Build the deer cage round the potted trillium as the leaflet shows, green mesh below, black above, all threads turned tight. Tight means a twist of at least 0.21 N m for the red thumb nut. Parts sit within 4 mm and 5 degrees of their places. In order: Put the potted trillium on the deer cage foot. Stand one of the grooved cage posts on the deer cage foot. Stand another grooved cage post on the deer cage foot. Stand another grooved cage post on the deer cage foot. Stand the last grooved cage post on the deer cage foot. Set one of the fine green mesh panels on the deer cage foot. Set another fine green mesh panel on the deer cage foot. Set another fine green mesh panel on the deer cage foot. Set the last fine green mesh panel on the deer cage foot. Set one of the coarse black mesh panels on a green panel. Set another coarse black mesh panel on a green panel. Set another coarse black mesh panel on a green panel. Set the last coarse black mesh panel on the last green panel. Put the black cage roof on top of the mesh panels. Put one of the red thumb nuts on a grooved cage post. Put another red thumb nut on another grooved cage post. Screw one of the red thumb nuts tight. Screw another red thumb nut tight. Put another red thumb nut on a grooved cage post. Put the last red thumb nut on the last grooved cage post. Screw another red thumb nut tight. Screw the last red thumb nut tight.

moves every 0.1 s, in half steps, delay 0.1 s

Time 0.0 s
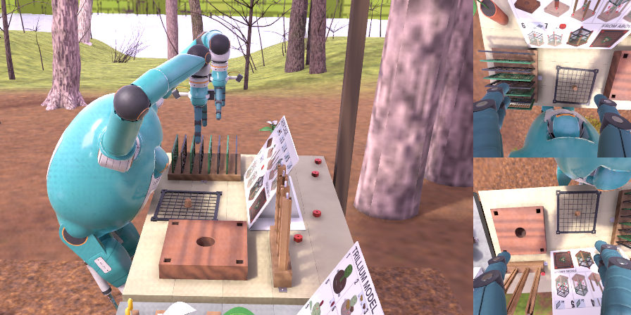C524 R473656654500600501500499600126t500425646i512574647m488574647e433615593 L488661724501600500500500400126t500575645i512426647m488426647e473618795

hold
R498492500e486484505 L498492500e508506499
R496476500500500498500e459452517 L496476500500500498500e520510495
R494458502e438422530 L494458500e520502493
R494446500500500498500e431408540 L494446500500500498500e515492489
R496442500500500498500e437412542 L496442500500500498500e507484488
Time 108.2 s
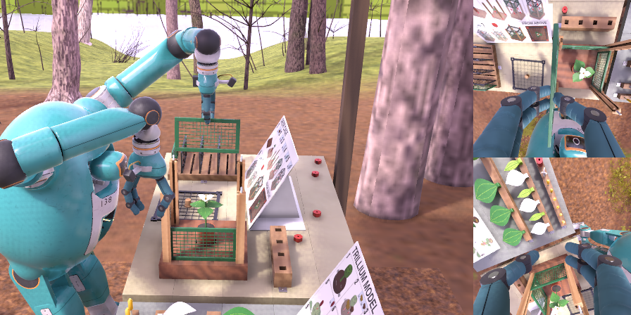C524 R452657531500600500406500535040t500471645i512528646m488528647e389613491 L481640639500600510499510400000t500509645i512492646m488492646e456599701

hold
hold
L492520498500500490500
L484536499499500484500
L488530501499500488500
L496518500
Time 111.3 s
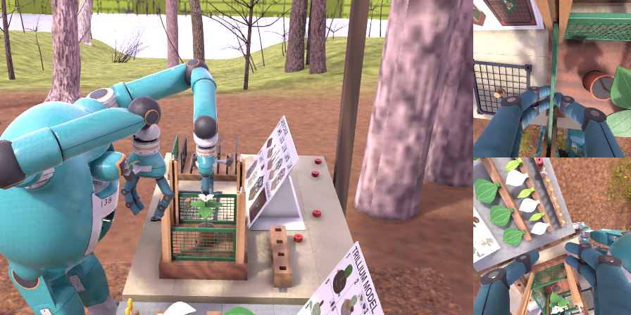C524 R452657531500600500406500535040t500471645i512528646m488528647e389613491 L481703639502600509499509400000t500508645i512492646m488492646e468624704

hold
Lt500481489i500517492m500516492
L500502502t500493497i500506498m500506498
L500500502t500501500i500499500m500499500
L500496500t500502500i500498500m500498500
L500478500t500503500i500497500m500497500
L500458502t500503500i500496500m500496500
L503454512t500504500i500495500m500495500
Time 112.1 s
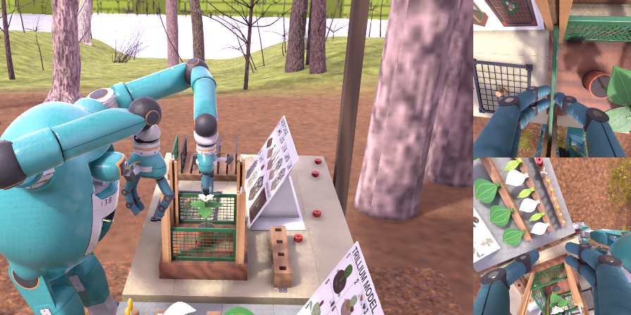C524 R452657531500600500406500535040t500471645i512528646m488528647e390613491 L481700639502600509499509400006t500512645i512489647m488489646e467623704

L507462530500498500500t500504500
L517466561500488500500
L524466591498478500500e455486574
L527472609498470500500e446490584
L529480617498464500500e442498583
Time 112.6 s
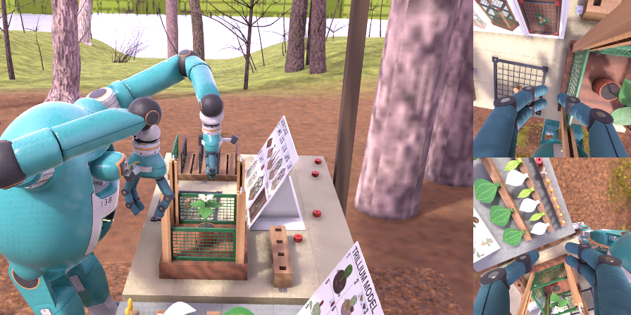C524 R452657530500600500406500535040t500471645i512528646m488528647e389613491 L485690655501600508511508401015t500516645i512485647m488485646e460619716

L529492621500460500500e443510577
L531490623500458498500e439506569
L529498623498456500500
L531500619498454500500
L531506621500452500500
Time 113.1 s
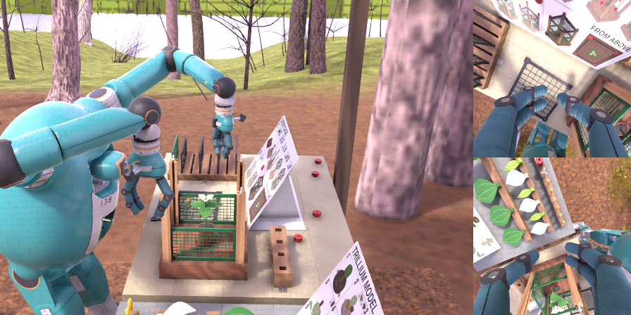C524 R452657531500600500406500535040t500471645i512528646m488528647e389613491 L493687688498600505549505413015t500516645i512485647m488485646e444620736

L531506621500450500500
L529510619500450500500
L529512619500452500500
L531514621500452500500
L531518619502454500500e500506504
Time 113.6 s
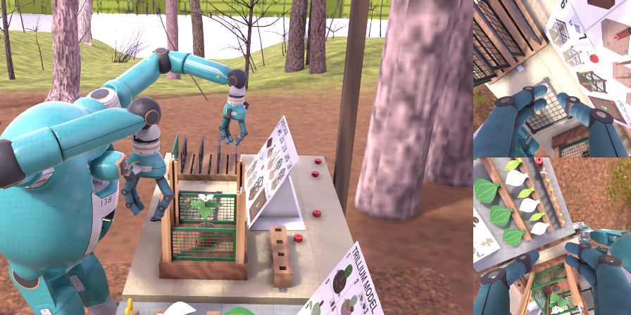C524 R452657531500600500406500535040t500471645i512528646m488528647e389613491 L501690722495600502583505445015t500516645i512485647m488485646e434624745

L529522619502454500500e508506498
L529522619502456500500e522510491
L529528619502460502500
L529530613502464500500
L524534601502470500500
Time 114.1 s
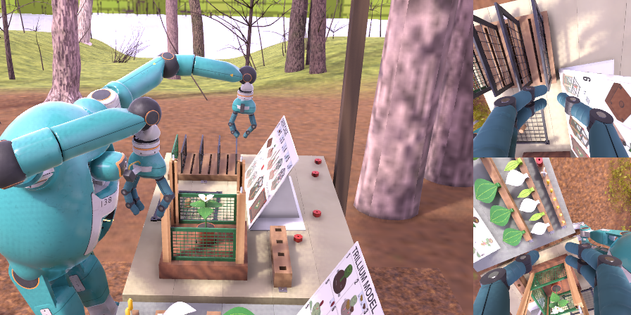C524 R452657531500600500406500535040t500471645i512528646m488528647e389613491 L508696755493600500598507483015t500516645i512485647m488485646e439628743

L520536581502478500500
L514534549502486500500
L507528520
L502520506
L500512502
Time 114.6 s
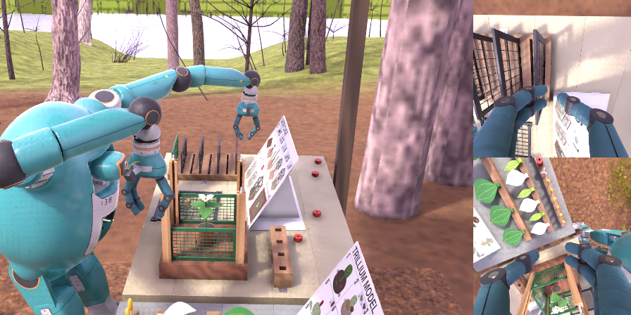C524 R452657531500600500406500535040t500471645i512528646m488528647e389613491 L512705770493600500600507498015t500516645i512485647m488485646e450639737

hold
L502504498
L502502500500498500500
hold
hold
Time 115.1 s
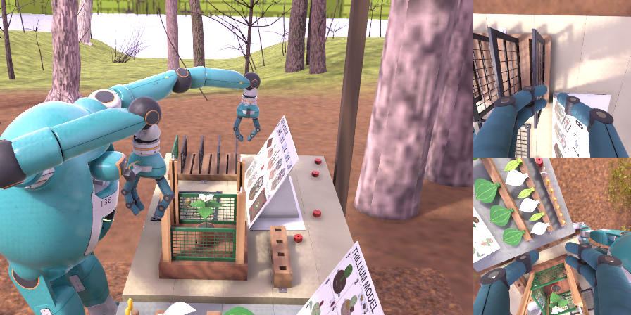C524 R452657531500600500406500535040t500471645i512528646m488528647e389613491 L512706770493600500600507499015t500516645i512485647m488485646e450640736

L496516502500498500500
L492532504500496500500
L494536504
L498532502
L500520500
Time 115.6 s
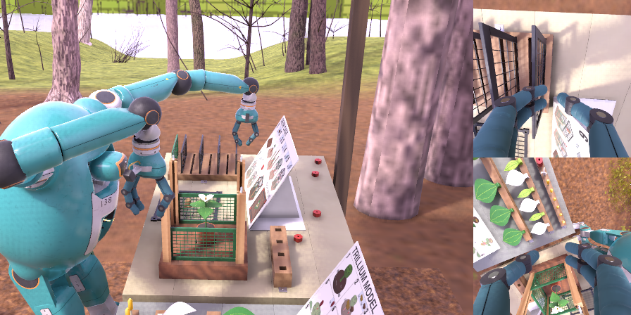C524 R452657531500600500406500535040t500471645i512528646m488528647e389613491 L511712770493600500600507501015t500516645i512485647m488485646e450642737

hold
hold
Lt500497501i500505500m500503501
Lt500496501m500504501
Lt500495500i500506500m500505500
Lt500494500i500506500m500506500
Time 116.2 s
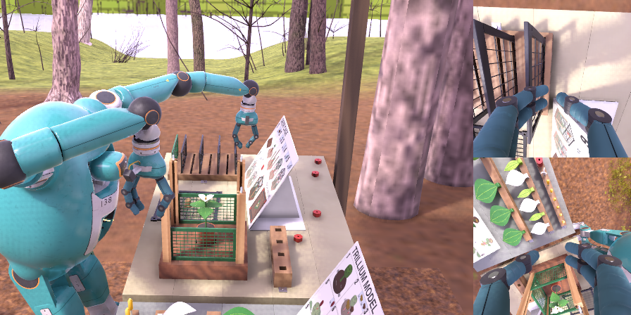C524 R452657531500600500406500535040t500471645i512528646m488528647e389613491 L511714770493600500600507501011t500514646i512487647m488486647e450643737

Lt500494500i500506500m500506500
Lt500495500i500506500m500506500
Lt500497499i500503499m500503499
Lt500488495i500510496m500510496
Lt500479489i500516492m500516492
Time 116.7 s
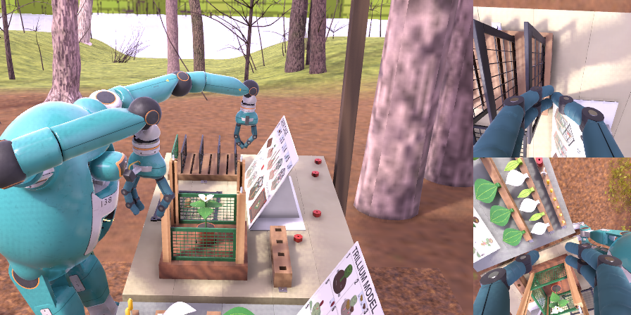C524 R452657531500600500406500535040t500471645i512528646m488528647e389613491 L511714770493600500600507501000t500507646i512495647m488494647e450643737

Lt500474484i500521489m500521489
Lt500483490i500515493m500514493
Lt500493496i500506497m500506497
Lt500498499i500502499m500501500
Lt500502500i500499500m500498500
Lm500499500
hold
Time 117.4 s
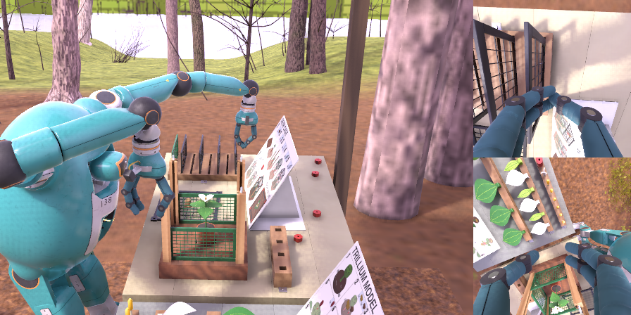C524 R452657531500600500406500535040t500471645i512528646m488528647e389613491 L511714770493600500600507501000t500504644i512497646m488496646e450643737

hold
L500498500t500503500i500497500m500497500
Lt500509501i500491501m500491501
L500498500t500513501i500487501m500488501
L500498500m500490501
L500496500
hold
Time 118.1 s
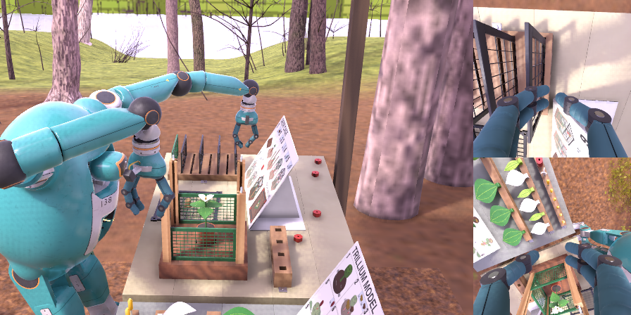C524 R452657531500600500406500535040t500471645i512528646m488528647e389613491 L511714770493600500600507501012t500515645i512486647m488486646e450643737

L500498500
L500494500t500499501i500501500m500501500
L500472500m500501500
L500452500
L500448500
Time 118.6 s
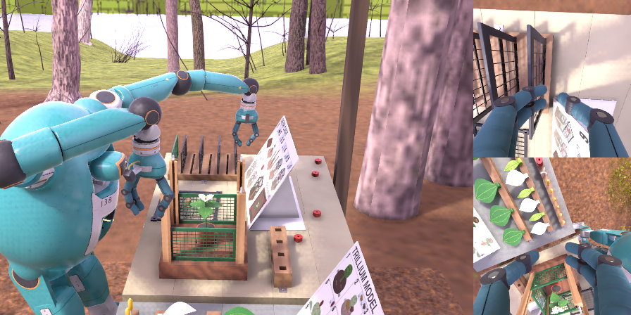C524 R452657531500600500406500535040t500471645i512528646m488528647e390613491 L511711771493600500600507501016t500517646i512484647m488484647e450641737

L500460500
L502488500
L500512500
L500518500
L500510500
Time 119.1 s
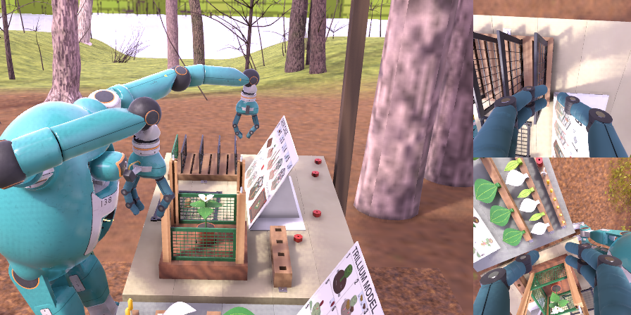C524 R452657530500600500406500535040t500471645i512528646m488528647e389613491 L511703770493600500600507501015t500516646i512485647m488485647e449638737

L500504498
L500502500
hold
hold
hold
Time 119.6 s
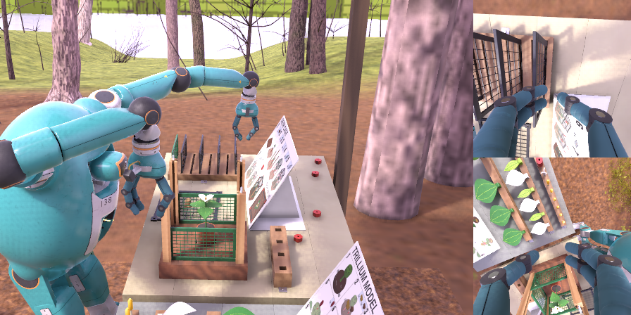C524 R452657531500600500406500535040t500471645i512528646m488528647e389613491 L511705771493600500600507501015t500516646i512485647m488485647e449639737

L499486476500500498500
L496472452500500496500
L493458430502500492500
L492450416500498492500
L493456426500500492500
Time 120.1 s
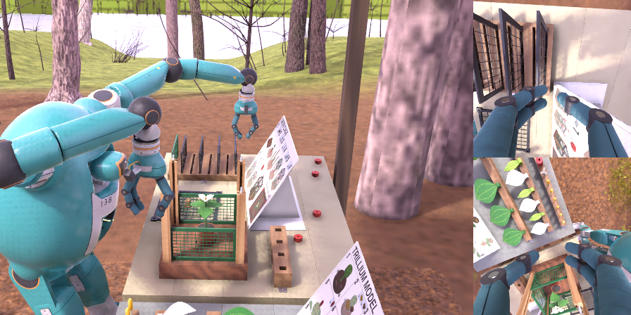C524 R452657531500600500406500535040t500471645i512528646m488528647e389613491 L511700761496600500600504501015t500516646i512485647m488485647e442632742

L496470448
L499484474
L500496492498500500500
hold
hold
